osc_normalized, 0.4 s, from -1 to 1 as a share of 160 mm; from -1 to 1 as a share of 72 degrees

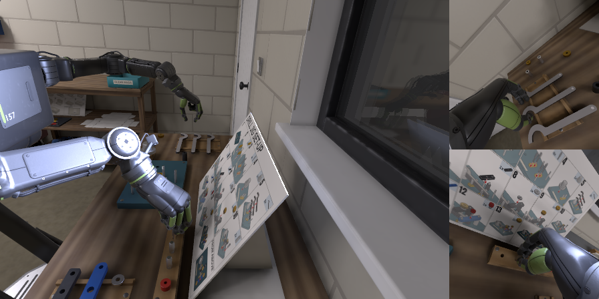R 565 -270 66, 0 0 -100, 97 -25 0, 3, tips 16 38 124, 24 55 125, 6 57 126, -10 40 61, -21 40 55. L 560 343 124, 0 0 -100, -100 -1 0, 26, tips 15 -26 124, 24 -67 126, 6 -68 126, -10 -40 66, -21 -39 60. Base. Camera 638 -717 478, 7 90 -43, 100 -5 6

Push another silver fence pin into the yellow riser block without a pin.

[-0.041, 0.074, 0.160, -0.001, 0.001, -0.010, 1.00, 0.000, 0.000, 0.000, 0.000, 0.000, 0.000, 0.001, -0.001, -0.006, 0.001, 0.006, -0.022, -0.004, 0.003, -0.019, 0.000, 0.000, 0.000, 0.000, 0.000, 0.000, 0.45, 0.000, 0.000, 0.000, 0.000, 0.000, 0.000, 0.000, 0.000, 0.000, 0.000, 0.000, 0.000, 0.000, 0.000, 0.000, 0.000, 0.000, 0.000]
